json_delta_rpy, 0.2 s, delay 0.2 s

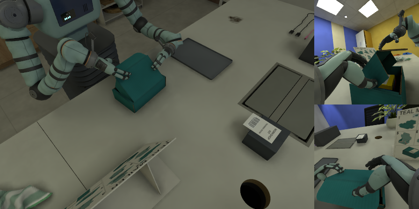R 436 -49 929, 2 79 -61, 96 -18 -20, 70, tips 13 -2 104, 18 81 105, 4 81 105. L 468 101 852, -15 -84 -51, -62 49 -61, 44, tips 12 -11 104, 17 -68 105, 3 -68 105. Base. Camera 954 -413 1470, -41 45 -79, 76 65 -3

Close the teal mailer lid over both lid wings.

{"right": {"position": {"x": -0.2, "y": 1.6, "z": -0.6}, "rotation": {"roll": -0.1, "pitch": 0.1, "yaw": -0.2}}, "left": {"grip": 0.36}}
